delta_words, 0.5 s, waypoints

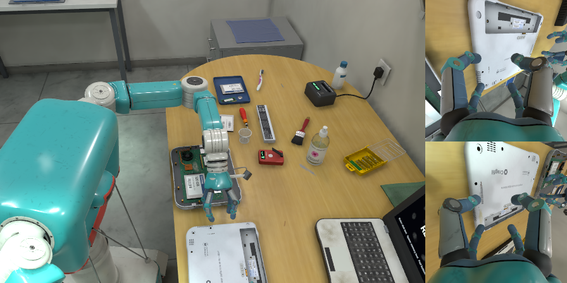R 87 848 326, -11 76 64, 61 -46 65, 70, tips 0 -42 123, 41 0 123, 0 41 123, -42 0 123. L 48 849 576, 9 77 -63, 78 -45 -43, 70, tips 0 41 123, 41 0 123, 0 -42 123, -41 0 123. Base. Camera 1674, 2 69 72, 100 -3 0

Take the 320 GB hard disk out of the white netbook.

R left 12 up 38 away 17 tipnear 5 ccw 11 tipright 21 open 30t500485500i515500500m500515500r485500500 L right 6 up 41 away 64 tipaway 6 ccw 5 tipright 9 close 33t500484500i485500500m500515500r515500500 B501500500
